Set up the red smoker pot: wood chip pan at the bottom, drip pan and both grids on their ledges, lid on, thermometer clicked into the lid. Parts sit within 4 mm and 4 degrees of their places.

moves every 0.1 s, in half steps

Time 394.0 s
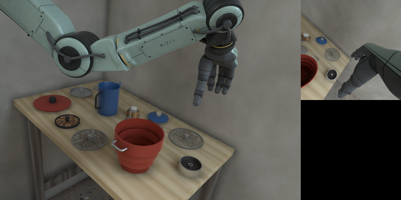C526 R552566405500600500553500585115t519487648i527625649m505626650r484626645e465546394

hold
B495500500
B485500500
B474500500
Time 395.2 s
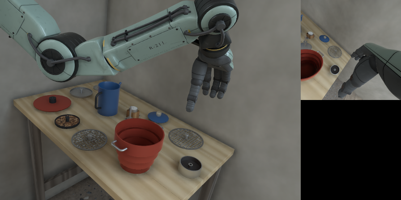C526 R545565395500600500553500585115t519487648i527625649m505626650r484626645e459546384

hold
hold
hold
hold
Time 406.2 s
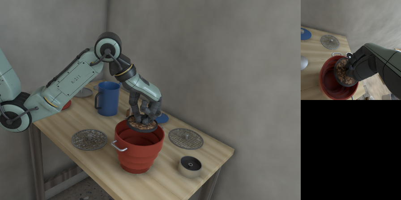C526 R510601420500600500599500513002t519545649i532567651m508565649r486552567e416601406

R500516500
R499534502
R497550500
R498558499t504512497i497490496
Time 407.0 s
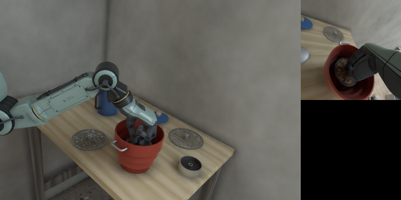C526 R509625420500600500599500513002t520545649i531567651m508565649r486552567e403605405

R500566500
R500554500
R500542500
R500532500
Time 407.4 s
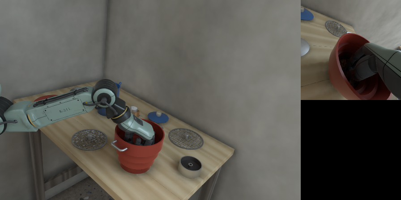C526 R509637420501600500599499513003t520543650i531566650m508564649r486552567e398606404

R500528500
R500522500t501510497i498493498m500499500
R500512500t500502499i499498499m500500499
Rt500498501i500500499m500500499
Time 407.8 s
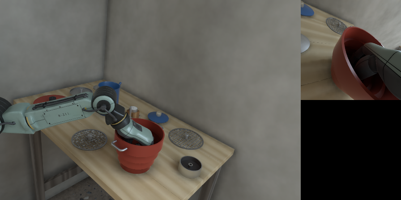C526 R509642420500600500599500513003t521544649i531568651m508564649r486552567e397607404

Rt500498500m500500499
Rt500497500i499500500m500501500
R500502500i499500500m500501500
Rt500496500i500502500m500503500
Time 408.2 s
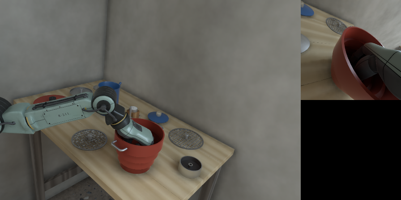C526 R509642420500600500599500513008t520541650i531569651m508566648r486552567e397607404

Rt500493500i500507500m500508501r500498503
Ri500508499m500510501r501497507
Rt499495499i500504499m500506501r501497508
Rt499498499r500499507
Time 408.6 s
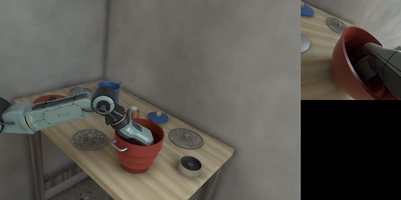C526 R509642420500600500599500513021t520535649i531576650m508574649r487549574e397607404

Ri500499500r500500505
R500496500t500502500r500500503
R500482500t500503500r500500502
R500462500
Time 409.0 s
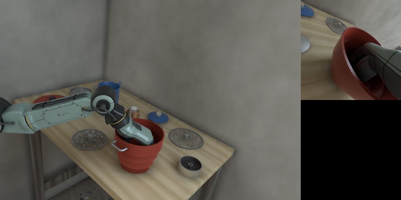C526 R509640420501600500599499513020t520536648i531575650m508575650r487549579e397607404

R500438500
R500418500t500497500i500503500m500503500
R499404504499498502500t500494500i500506500m500506500
R493400513499496502500t500495500i500505500
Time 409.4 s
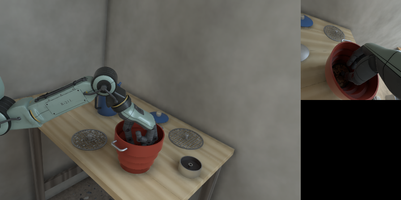C526 R509623420501600500599499513025t520534648i531578650m508578650r486549580e403605405

R481404530499492502500
R468416551500488503500
R457434567502484501500
R451448578500480500500
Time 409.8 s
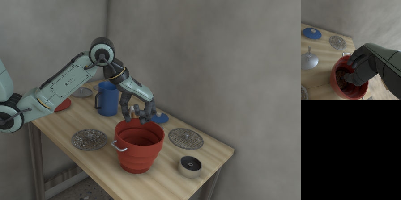C526 R503605430501600500598499522030t520532648i531581650m508581650r486549580e409603408

R446464585499478502500
R444474588500478503500
R444482588502478501500
R443488590502478501500
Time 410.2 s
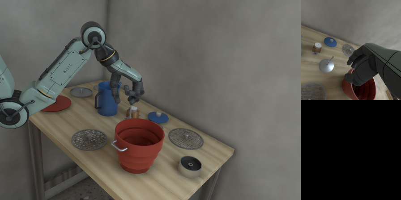C526 R491599449501600499593499537030t520532648i531581650m508581650r486549580e408603413

R440494590500476503500
R442498591500476503500
R443502590502478501500
R443504590502478501500
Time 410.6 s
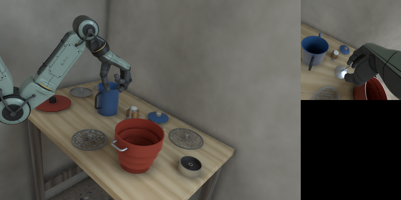C526 R478598469501600499585500553030t520532648i531581650m508581650r486549580e405604419

R443506590502476501500
R443506590502476501500
R443508590502478501500
R443508590502478501500
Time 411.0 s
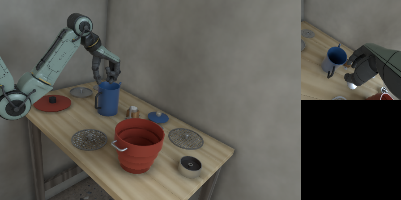C526 R465599488501600499575500567030t520532648i531581650m508581650r486549580e401603425

R443508590502478501500
R443510590502478501500
R443514590502478501500
R444516588502478501500
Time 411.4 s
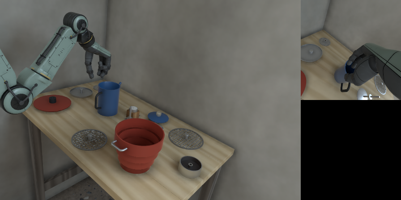C526 R452602508500600499562501578030t520532648i531581650m508581650r486549580e399602431

R444518588503478500500
R444524588503478500500
R445530584502478501500
R448534583502478501500
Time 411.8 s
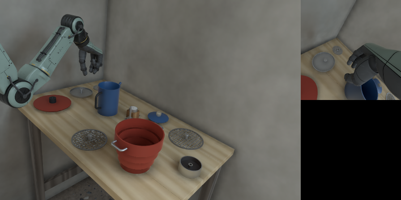C526 R440607527500600499548501587030t520532648i531581650m508581650r486549580e397600438

R449544581503480500500
R452556577503480500500
R460568562502484501500
R469576549502488501500
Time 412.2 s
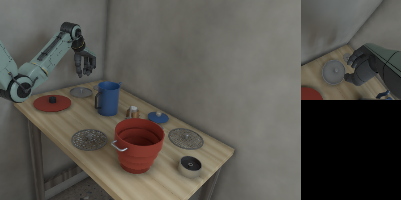C526 R429619544500600499535501594030t520532648i531581650m508581650r486549580e394599443

R482570529503492500500
R492554511
R499530502
hold
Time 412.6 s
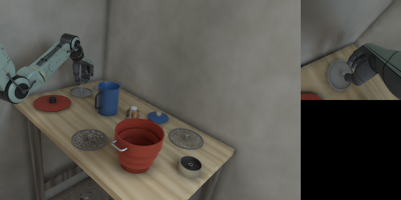C526 R427630548501600499532500595030t520532648i531581650m508581650r486549580e392600441

hold
hold
R500520500
R499540502
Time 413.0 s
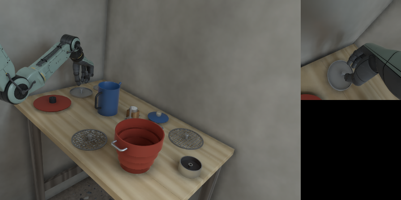C526 R427632548501600500532500595030t520532648i531581650m508581650r486549580e392600441

R499548502
R500544500t500501500i500499500m500499500
R500534500502500501500t500505500i500496500m500495500
R500522500
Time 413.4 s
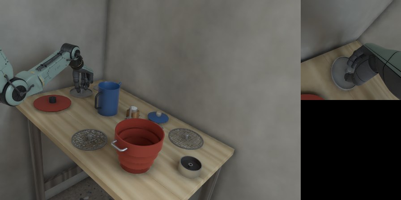C526 R426641548500600500532500595027t520533648i531579650m508579650r486549580e392601439

R500512500t500504500i500496500m500495500
Rt500503500i500496500m500495500
Rt500503500i500496500m500495500
Rt500503500i500496500m500495500
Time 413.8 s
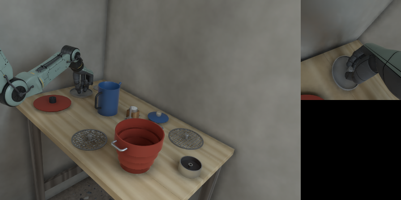C526 R426643548500600500532500595016t520538648i531574650m508572650r486549580e391601439

Rt500503500i500496500m500495500
Rt500503500i500496500m500495500
Rt499504500i500495500m500495500
Ri500495500m500495500
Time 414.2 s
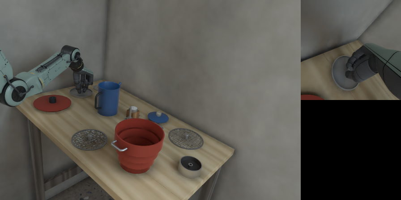C526 R426643548500600500532500595007t520541649i531569650m508566650r486549580e391601439

Rt500499500i500495500m500500499
Rt501504499i499499500m500498499
Rt501509497i499498498m500497498r500500497
hold
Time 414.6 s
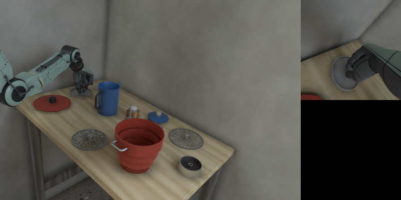C526 R426643548500600500532500595005t520542649i531567650m508565650r486549579e391601438

R500496500r500500496
R501480498i499496499m499496499r500500497
R501458498r500500497
R504432495i499495499r500500497
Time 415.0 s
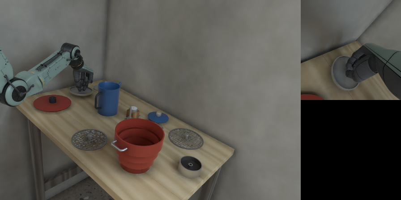C526 R427639548500600500532500595003t520544648i531568650m508564650r486549574e392601439

R507410490500502500500t500507498r500501497
R515400479500506500500t500508498i498494498r500501497
R523402465497510500500t500509497m500497498r500501497
R532410449497512500500t501510497i498493497r500501497
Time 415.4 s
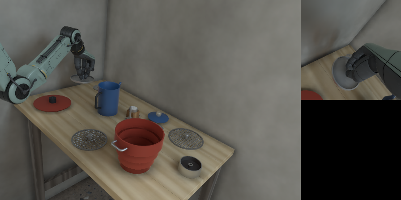C526 R430618543500600500536500593003t520544648i531568650m507563649r486550570e394599442

R540418438500514500500m500496498
R547432428499518502500r500501498
R552446421497520500500i499493498r500501499
R556458415497522500500
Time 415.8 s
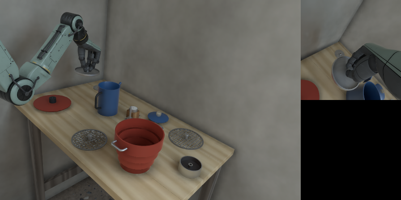C526 R439603528500600501548499588003t520544648i531568650m508563649r486551568e398600439

R559468412497522500500
R558478409497522500500
R559484407498524499500
R561490406498524499500
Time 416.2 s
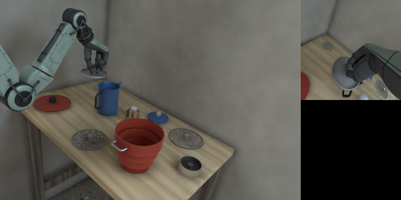C526 R452597508500600501562499578002t520544648i531568650m508563649r486551568e401601433

R561496406497524500500
R562502407497524500500
R561504408498524499500
R561504406498522499500
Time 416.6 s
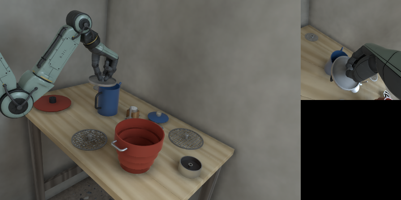C526 R466597487500600501575500566002t520544648i531568650m508563649r486551568e403603425

R561504406498522499500
R559506407497524500500
R559506407497524500500
R561506406498524499500
